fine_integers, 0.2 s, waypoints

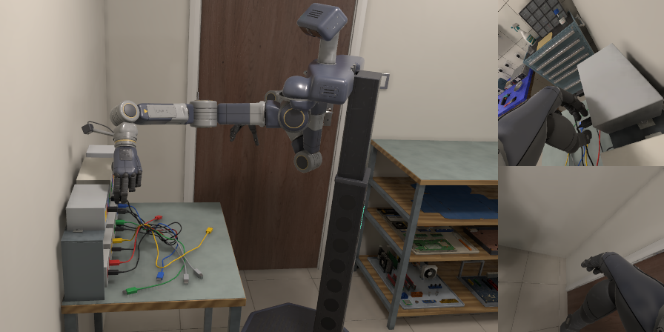R 390 -279 134, 0 0 -100, 100 0 0, 96, tips 15 -12 123, 21 106 124, 4 106 125, -13 107 122, -28 104 102. L 471 624 219, 4 2 -100, 58 -82 0, 23, tips 15 -28 124, 24 -66 126, 6 -66 126, -10 -40 66, -21 -40 59. Base. Camera -224 1760 834, 26 -90 -36, -95 -30 8
38986,-27857,13365,-22210,-22215,-31,9600,1494,-1203,12306,2111,10566,12423,395,10634,12532,-1254,10670,12162,-2815,10437,10222,47071,62412,21867,-29822,-9513,-767,2308,1473,-2795,12418,2362,-6566,12557,615,-6642,12571,-993,-4030,6599,-2106,-3955,5927,0,0,0

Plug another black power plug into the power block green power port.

39016,-27843,13359,-22204,-22210,-33,9600,1492,-1200,12307,2112,10562,12425,393,10631,12533,-1256,10666,12164,-2816,10434,10224,47027,62382,21879,-29834,-9515,-833,2363,1415,-2753,12457,2303,-6636,12530,701,-6615,12560,-996,-4031,6611,-2078,-3957,5931,-2,-2,0
